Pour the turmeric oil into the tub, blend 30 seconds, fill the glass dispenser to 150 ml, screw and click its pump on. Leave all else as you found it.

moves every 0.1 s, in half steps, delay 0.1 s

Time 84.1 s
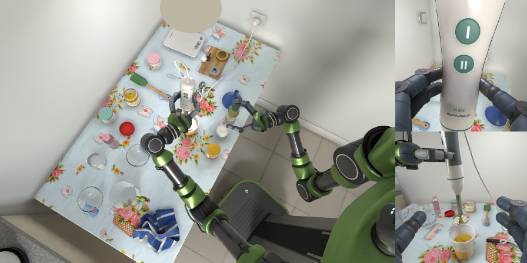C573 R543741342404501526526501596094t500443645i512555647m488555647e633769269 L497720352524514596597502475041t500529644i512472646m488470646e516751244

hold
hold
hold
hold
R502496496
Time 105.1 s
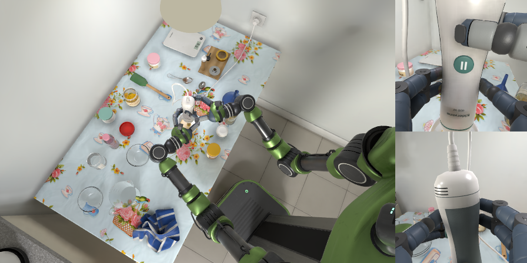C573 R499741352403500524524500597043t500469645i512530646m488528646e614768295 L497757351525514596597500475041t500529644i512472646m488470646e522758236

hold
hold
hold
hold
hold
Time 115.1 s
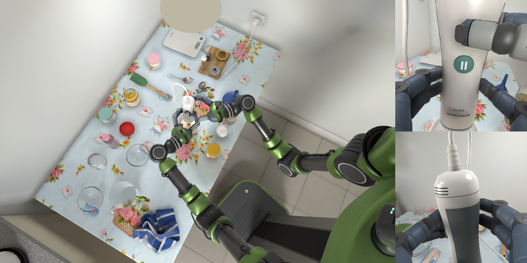C573 R499741352403500524524500597043t500469645i512530646m488528646e614768295 L497757351525514596597500475041t500529644i512472646m488470646e522758236

hold
hold
hold
hold
hold
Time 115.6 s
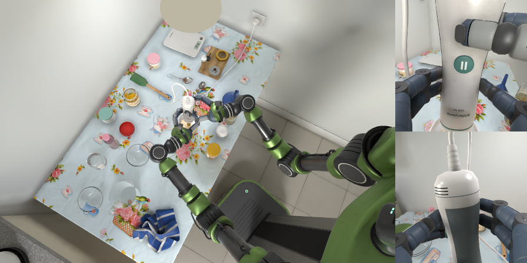C573 R499741352403500524524500597043t500469645i512530646m488528646e614768295 L497757351525514596597500475041t500529644i512472646m488470646e522758236

hold
hold
hold
hold
hold
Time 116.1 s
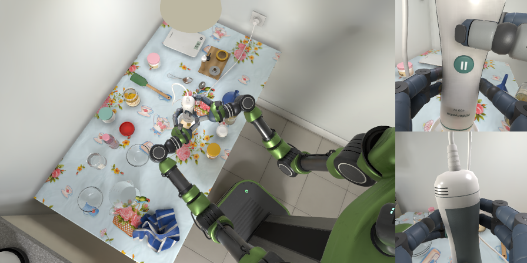C573 R499741352403500524524500597043t500469645i512530646m488528646e614768295 L497757351525514596597500475041t500529644i512472646m488470646e522758236

hold
hold
hold
hold
hold
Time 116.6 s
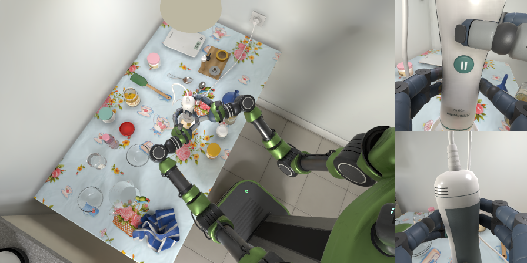C573 R499741352403500524524500597043t500469645i512530646m488528646e614768295 L497757351525514596597500475041t500529644i512472646m488470646e522758236

hold
hold
hold
hold
hold
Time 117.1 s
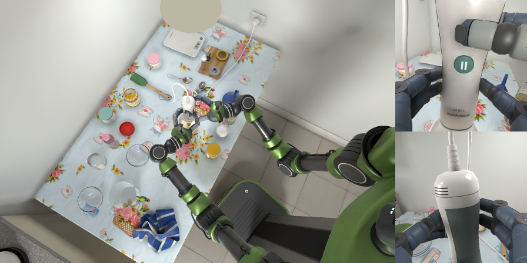C573 R499741352403500524524500597043t500469645i512530646m488528646e614768295 L497757351525514596597500475041t500529644i512472646m488470646e522758236

hold
hold
hold
hold
hold
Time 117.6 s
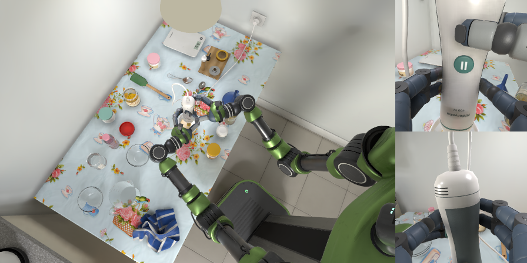C573 R499741352403500524524500597043t500469645i512530646m488528646e614768295 L497757351525514596597500475041t500529644i512472646m488470646e522758236

hold
hold
hold
hold
hold
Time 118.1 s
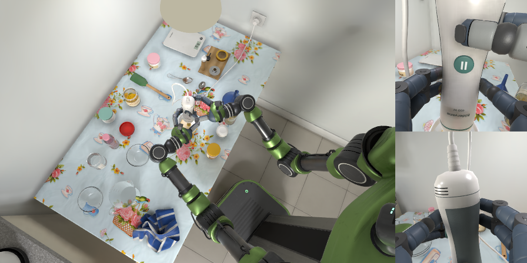C573 R499741352403500524524500597043t500469645i512530646m488528646e614768295 L497757351525514596597500475041t500529644i512472646m488470646e522758236

hold
hold
hold
hold
hold
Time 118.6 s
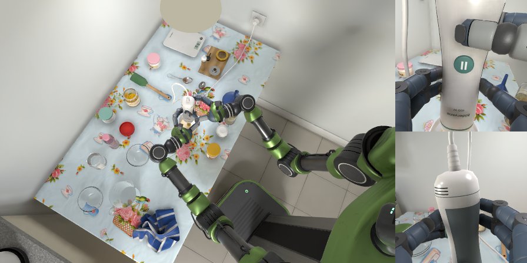C573 R499741352403500524524500597043t500469645i512530646m488528646e614768295 L497757351525514596597500475041t500529644i512472646m488470646e522758236

hold
hold
hold
hold
hold
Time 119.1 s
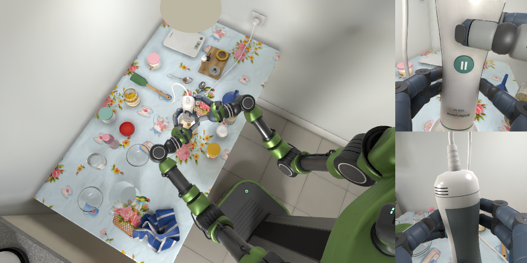C573 R499741352403500524524500597043t500469645i512530646m488528646e614768295 L497757351525514596597500475041t500529644i512472646m488470646e522758236

hold
hold
hold
hold
hold
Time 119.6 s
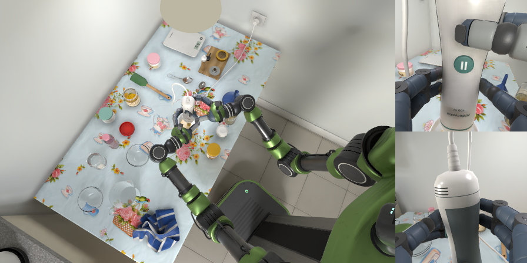C573 R499741352403500524524500597043t500469645i512530646m488528646e614768295 L497757351525514596597500475041t500529644i512472646m488470646e522758236

hold
hold
hold
hold
hold
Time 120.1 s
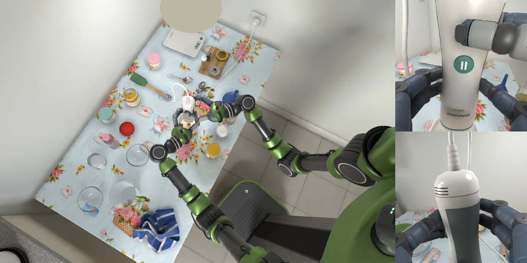C573 R499741352403500524524500597043t500469645i512530646m488528646e614768295 L497757351525514596597500475041t500529644i512472646m488470646e522758236

hold
hold
hold
hold
hold
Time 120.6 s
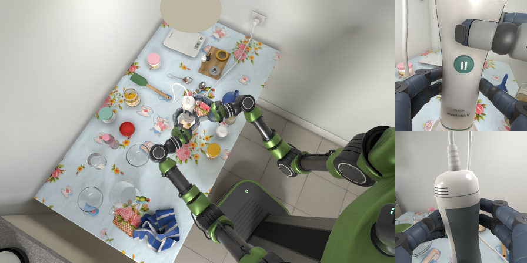C573 R499741352403500524524500597043t500469645i512530646m488528646e614768295 L497757351525514596597500475041t500529644i512472646m488470646e522758236

hold
hold
Lt500466487i500530489
hold
hold
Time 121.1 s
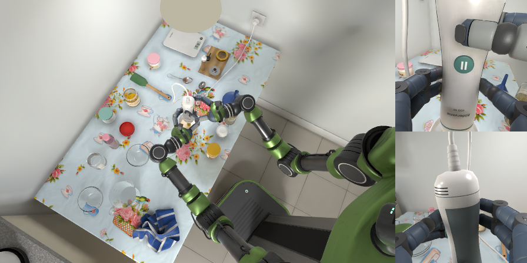C573 R499741352403500524524500597043t500469645i512530646m488528646e614768295 L497757351525514596597500475041t500529645i512472646m488470646e522758236

hold
hold
hold
hold
hold
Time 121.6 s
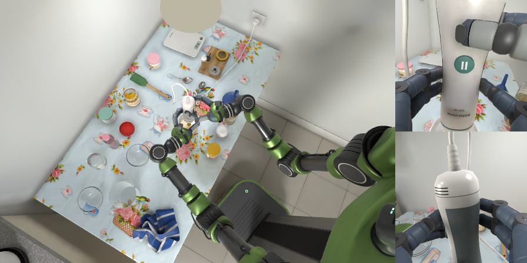C573 R499741352403500524524500597043t500469645i512530646m488528646e614768295 L497757351525514596597500475041t500529645i512472646m488470646e522758236

hold
hold
hold
hold
hold
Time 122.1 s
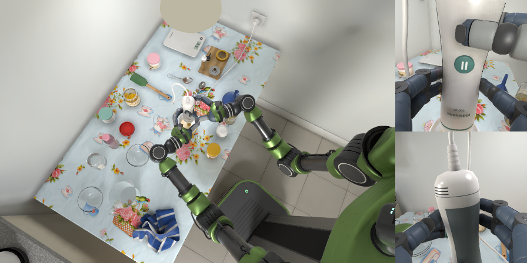C573 R499741352403500524524500597043t500469645i512530646m488528646e614768295 L497757351525514596597500475041t500529645i512472646m488470646e522758236

hold
hold
hold
hold
hold
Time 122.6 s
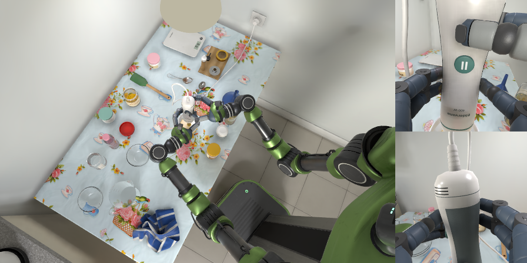C573 R499741352403500524524500597043t500469645i512530646m488528646e614768295 L497757351525514596597500475041t500529645i512472646m488470646e522758236

hold
hold
hold
hold
hold
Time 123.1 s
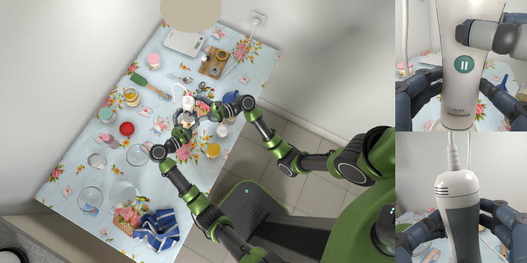C573 R499741352403500524524500597043t500469645i512530646m488528646e614768295 L497757351525514596597500475041t500529645i512472646m488470646e522758236

hold
hold
hold
hold
hold
